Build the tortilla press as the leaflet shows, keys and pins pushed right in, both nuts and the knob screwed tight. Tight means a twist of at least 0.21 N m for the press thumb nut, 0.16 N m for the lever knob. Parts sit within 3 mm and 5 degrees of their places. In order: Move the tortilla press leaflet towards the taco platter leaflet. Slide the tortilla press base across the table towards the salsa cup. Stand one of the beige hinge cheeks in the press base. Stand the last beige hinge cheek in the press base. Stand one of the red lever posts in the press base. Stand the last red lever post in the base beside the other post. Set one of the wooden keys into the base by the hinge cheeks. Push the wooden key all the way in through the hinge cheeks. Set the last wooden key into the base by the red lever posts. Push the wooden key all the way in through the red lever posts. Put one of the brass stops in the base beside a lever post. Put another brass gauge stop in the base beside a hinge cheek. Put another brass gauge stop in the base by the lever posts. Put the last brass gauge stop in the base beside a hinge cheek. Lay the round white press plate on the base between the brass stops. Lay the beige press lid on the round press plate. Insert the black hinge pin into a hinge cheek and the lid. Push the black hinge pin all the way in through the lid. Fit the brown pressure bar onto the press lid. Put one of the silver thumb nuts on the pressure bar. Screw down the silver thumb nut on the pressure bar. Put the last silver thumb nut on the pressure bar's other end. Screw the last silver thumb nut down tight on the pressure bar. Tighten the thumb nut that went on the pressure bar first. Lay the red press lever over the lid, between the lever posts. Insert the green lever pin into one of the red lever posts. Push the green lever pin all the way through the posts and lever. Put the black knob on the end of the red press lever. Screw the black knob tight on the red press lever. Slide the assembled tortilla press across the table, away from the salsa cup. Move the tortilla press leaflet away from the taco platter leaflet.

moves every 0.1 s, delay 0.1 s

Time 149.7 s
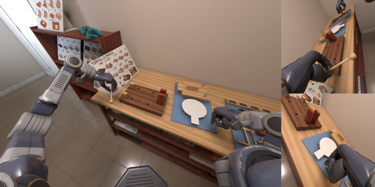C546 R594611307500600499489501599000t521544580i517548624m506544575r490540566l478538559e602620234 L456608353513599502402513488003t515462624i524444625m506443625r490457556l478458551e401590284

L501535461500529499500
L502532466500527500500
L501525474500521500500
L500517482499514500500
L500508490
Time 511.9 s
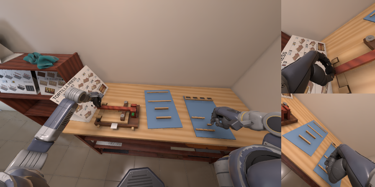C546 R594611307500600499489501599000t521544580i517548624m506544575r490540566l478538559e602620235 L425636354499600499490499401024t516473624i523434625m506433625r490460558l479459553e396608259

L499500500500550499500t499485496i499507498m500507498l500499498
L500500500500551499500t499484496m500507498r499499499
L500500500500552499500t499483495i499508498m500508497
L500500499500554499500r500498499
L500500499500554499500t499485496i499507498m500507498e514469546
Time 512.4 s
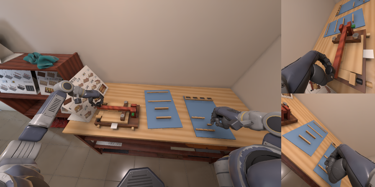C546 R594611307500600499489501599000t521544580i517548624m506544575r490540566l478538559e602620235 L424637354499600499413499451024t516472624i523434625m506433625r490458556l478458551e396597272

L501499500500540499500t499493498i500503499m500503499r500499500
L501499500500519500500t500501500i500499500m500499500r500501501
Lt500502500i500498500m500498500
L500500497500498500500t500503500i500497500m500497500r500501500
L500500498500482500500t500503500i500496500m500496500
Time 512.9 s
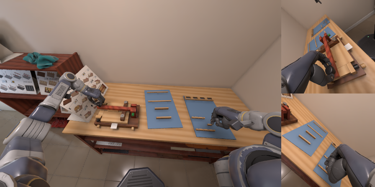C546 R594611307500600499489501599000t521544580i517548624m506544575r490540566l478538559e602620234 L424636354500600500400500496028t516475624i523432625m506431625r490458557l478458551e399591281

L500500499500461501500t500504500m500496500r500501502l500501501
L499500498500449500500t499503500i500497500m500498500r500500504l501502505e484525457
L500499498501447500500r500501504l500501504
L501499498501448500500r500501506l501502504e502527468
L502499499501449500500l501502503
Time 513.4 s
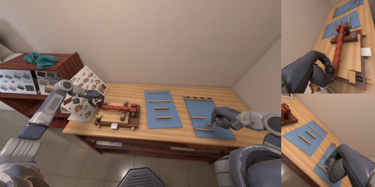C546 R594611307500600499489501599000t521544580i517548624m506544575r490540566l478538559e602620234 L424637354499600499433499426036t515479624i524427625m506427625r490459561l478460555e395604262

L501499500500450500500r500500504l501501503
L501499499500450500500
L501500499500450500500l500500501
L501500499500448500500r500500501l500500501
L500500499500453501500t500495500i500504500m500504500l500500501
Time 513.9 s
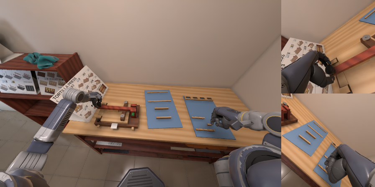C546 R594611307500600499489501599000t521544580i517548624m506544575r490540566l478538559e602620234 L425637354500600500521500402037t515479624i524427625m506427625r490460565l479461558e402613262

L500500499500473501500
L500501499t500495500i500504500m500504500
Lt500496500i500504500m500499500
L499500498499506501500t500495499i500502500m500502500
L499500498499526500500t501483495i499507498m500508497r500500497l500499498
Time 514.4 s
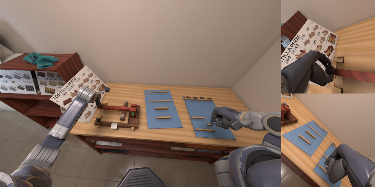C546 R594611307500600499489501599000t521544580i517548624m506544575r490540566l478538559e602620234 L425637354500600500551500414028t515474625i524432625m506430625r490460566l479461559e405613265

L499501499499545500500t502475491i498512496m500513495l501500497e481494480
L499500499500552500500t502474490i498514496m500513495r500500497l501500497
L499500498500551499500t502472489i498515496m500513495r500500497l501499498
L499500499500550499500t502470487i498516495m500515494r500500497l500500498
L500500499500550499500t502472488m500514494r500500497l500500498
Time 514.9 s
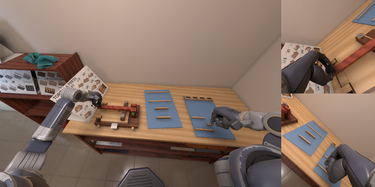C546 R594611307500600499489501599000t521544580i517548624m506544575r490540566l478538559e602620235 L425637354499600499472499404023t516470624i523432625m506432624r490460562l479460556e396607259

L500500499500552499500t501475490i498515495m500513495r500500497l500500498
L500500499500554499500t501477491i499513496m500512495l500499498
L500499500500555499500t500479492i499512496m500511496r500499498l500499498
L501499500500554500500t500482494i499510497m500509497e514467547
L501499499500538500500t500492498i499504499m500504499l500501500
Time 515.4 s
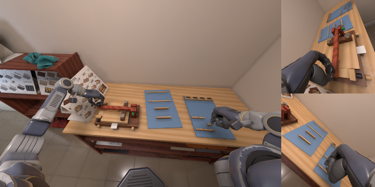C546 R594611307500600499489501599000t521544580i517548624m506544575r490540566l478538559e602620234 L424637354500600499407499462023t516471623i524433625m506432624r491460558l479460553e397597273

L500499499500517500500t501500500i499499500m500499500r500501501l500501501
L500499498500503500500t500501500i500498500m500498500
L500499498500497500500t500502500i500497500m500497500
L499500498501480500500t500503500i500496500m500496500
L499501499500459501500
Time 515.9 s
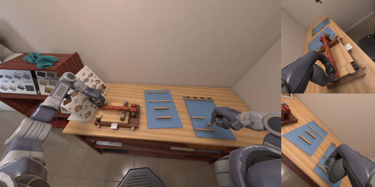C546 R594611307500600499489501599000t521544580i517548624m506544575r490540566l478538559e602620234 L425636354499600499400499491029t516474624i524430625m506430625r491460559l478461553e398594278

L499500499500448500500t500503500i500501500m500499500e485526457
L500499498501447500500t499503500i500501500r500500502l500500503
L502499498501448500500i500500501r500501503e501526468
L502499499501449500500r499499504e511527479
L501499500500450500500r499499504l500500502
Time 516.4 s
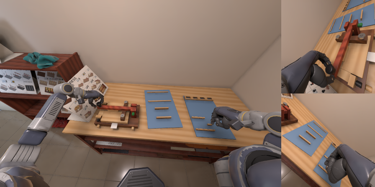C546 R594611307500600499489501599000t521544580i517548624m506544575r490540566l478538559e602619235 L425637354499600499450499414035t516478624i524428625m506428625r491461561l478461556e397608260

L500499500500449500500m500500501
L500500499500447500500t500501501r500500502l501501502
L500500499500446501500r500500502l501500502
L500500499500456501500t500496501i500506500m500505500
L501500499500478501500t500494500l500500501
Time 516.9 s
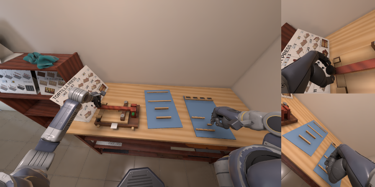C546 R594611307500600499489501599000t521544580i517548624m506544575r490540566l478538559e602620235 L425636354500600500542500409036t515479625i524428626m506428626r490460565l479461559e406614264

Lt500494500i500506500m500505500l500500501
Lt500491498i500505499m500504499
L499500498499499500500t501483495i499509497m500508497r500500497l500499498
Lt501478493i499511496m499510496l501500497
Lt501481494i499510497m499508497r500500497l501499497
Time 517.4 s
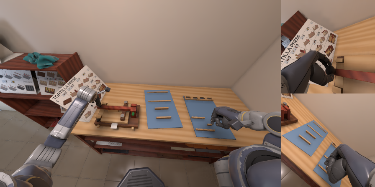C546 R594611307500600499489501599000t521544580i517548624m506544575r490540566l478538559e602620234 L425636354500600500553500415024t516473624i524434625m506433625r490460565l478461558e407614266

Li498510497m500509497r500500497l501499498
Lm500509497r500500497l501500498
L499500499500510500500r500500497l500500498
L499500499500532500500e485496483
L499500498500548500500m500508497r500499497l500500498
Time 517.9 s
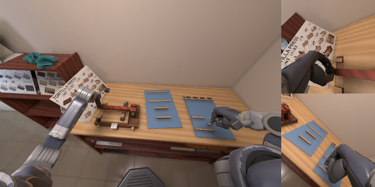C546 R594611307500600499489501599000t521544580i517548624m506544575r490540566l478538559e602620234 L425637354499600499534499406024t516473624i523434625m506434625r490460560l479460554e404614262

L499500498500553499500
L499500499500553499500r500499497l500499498
L499500499500553499500
L499500499500553499500
L500499500500554499500t500481494m500509497r500499499l500499499
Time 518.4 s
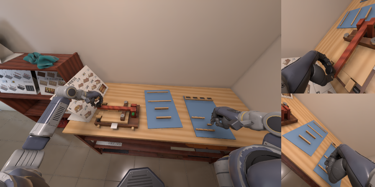C546 R594611307500600499489501599000t521544580i517548624m506544575r490540566l478538559e602620235 L424637354499600499440499420024t516473624i523434625m506434625r490459557l478459552e396606262

L500499500500555499500
L500500499500556499500
L500499499500549499500t500487497i499507498m500506498e513468543
L501499499500529499500t500497500i500502500m500501500
L501499499500510500500t500501500i500499500m500499500
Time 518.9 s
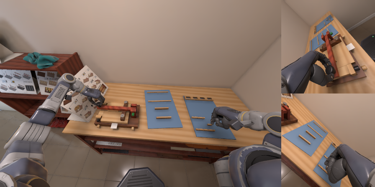C546 R594611307500600499489501599000t521544580i517548624m506544575r490540566l478538559e602620234 L424637354500600500400500494025t516474624i523433625m506434625r490458556l478458551e400592281

L500499498500501500500t500502500i500497500m500497500
L500500498500492500500t500503500i500496500m500496500
L500500498500471501500t500503500i500496500m500496500
L500500499500453501500
L499499498501446500500r500501502l500501502e489527457
